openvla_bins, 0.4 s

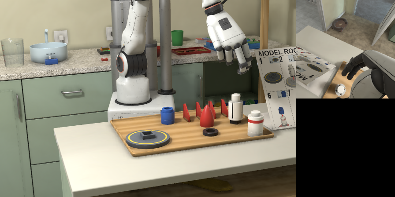R 314 -131 1727, 22 71 67, 36 58 -73, 64, tips 21 24 176, 34 109 178, 9 109 177, -14 57 94, -30 55 84. Base. Camera 602, -3 -96 -28

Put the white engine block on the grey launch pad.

130 156 148 53 130 164 120 128 128 128 128 128 128 128 128 128 128 128 128 128 128 128 128 128 128
